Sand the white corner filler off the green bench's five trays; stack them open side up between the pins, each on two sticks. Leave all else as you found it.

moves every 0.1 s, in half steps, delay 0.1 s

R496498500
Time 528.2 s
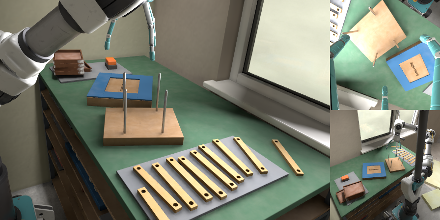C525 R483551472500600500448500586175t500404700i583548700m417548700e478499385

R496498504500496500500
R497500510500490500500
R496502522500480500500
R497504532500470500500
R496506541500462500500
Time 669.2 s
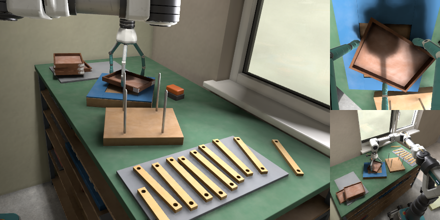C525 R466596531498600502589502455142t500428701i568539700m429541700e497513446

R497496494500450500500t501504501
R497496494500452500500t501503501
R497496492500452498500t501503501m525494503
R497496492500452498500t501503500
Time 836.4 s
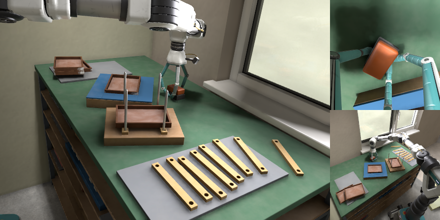C525 R519614534500600500425500434040t500461699i510517695m491517695e497517449

Ri483480491m517479491
hold
hold
Ri487480492m512479492
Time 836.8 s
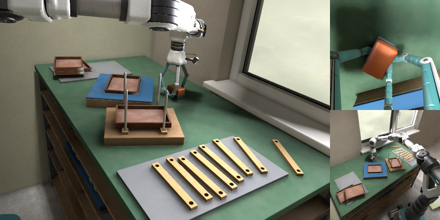C525 R519614534500600500425500434037t500460698i507516694m495516694e497517449

hold
Ri489479493m510478492
R496494496
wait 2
Ri490478493m510477492
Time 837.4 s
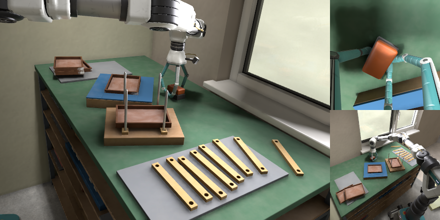C525 R518614534500600500425500434037t500460699i507516694m494516694e497516449

R498496498
hold
R498492498i491477493m509476492
R498478498
R498456498
R498424498500496500500i491476493m508475492
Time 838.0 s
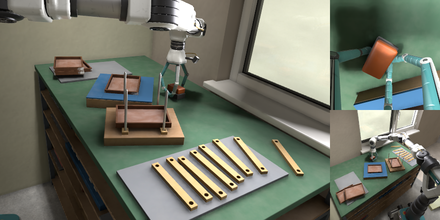C525 R518613534500600500425500434037t500459699i507516694m495516694e497516449

R498402496502490500500
R498406496502478500500
R496426496502466500500i493476494m508475493
R496448498502458500500
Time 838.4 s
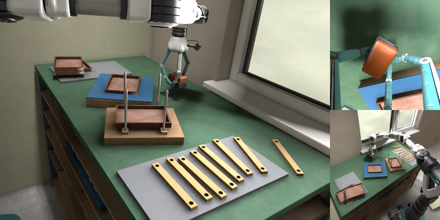C525 R518599534500600501430501429037t500459699i506516694m494516694e498514446

R494462499504454502500
R492472501504452502500
R486480503504452502500m506475493
R481486508504452502500
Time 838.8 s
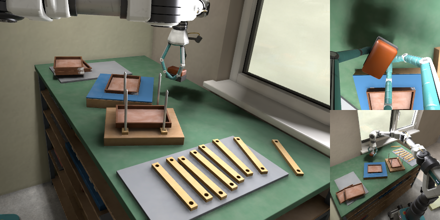C525 R518593534499600503451502413037t500459699i507515694m494516694e498513444

R477492508504452502500
R473494508504452502500i494476494
R473496510502452504500
R473496510502452504500
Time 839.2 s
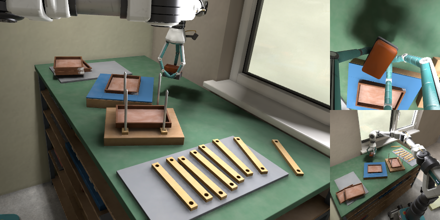C525 R514592536497600504476504403037t500459699i506515694m494515694e498513444

R473498512502452504500i495475494m505474493
R473496510504454504500
R473496510504454502500
R475496510504454502500
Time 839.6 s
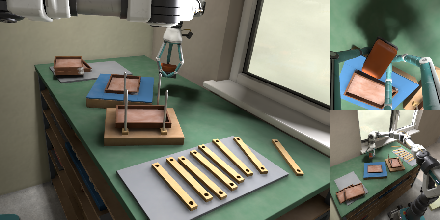C525 R510592538494600505503505400036t500459699i507515694m494515694e497514446

R473496510504452502500t500537491i496475495m504474494
R473496510504452504500
R473500510502454504500
R479522508502464502500
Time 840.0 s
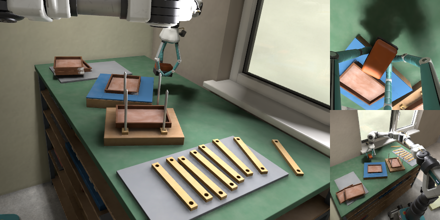C525 R505592540491600505530507405037t500459699i507515695m494515695e497514448

R484546505502474502500
R492554501i497475494m504474494
R496546498
R498526498
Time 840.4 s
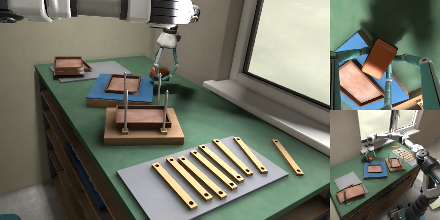C525 R503600541490599504543508410037t500459699i507515695m494515695e497515450

hold
R498502498
Ri498474494m503474494
hold
